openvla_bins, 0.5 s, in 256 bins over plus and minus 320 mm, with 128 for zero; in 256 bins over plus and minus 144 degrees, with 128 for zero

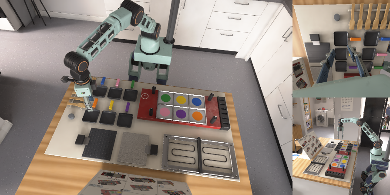R -287 29 867, -8 57 82, -14 -82 56, 52. Base. Camera 892, 4 -57 -82

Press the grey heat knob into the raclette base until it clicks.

84 142 147 128 110 103 96 128 128 128
